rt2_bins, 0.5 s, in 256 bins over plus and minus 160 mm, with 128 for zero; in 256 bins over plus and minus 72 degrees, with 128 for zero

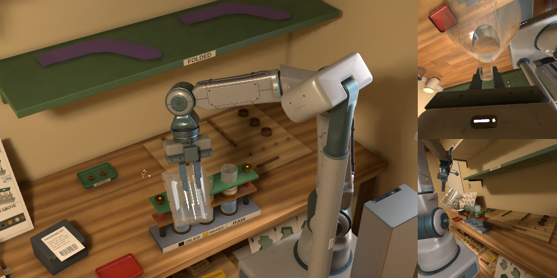R 225 325 339, -29 9 -95, -29 -96 0, 22. Base. Camera -764 872 1328, 68 -41 -60, -53 -85 -1

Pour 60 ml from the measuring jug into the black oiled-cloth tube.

0 123 130 126 126 123 128 254 128 128 128
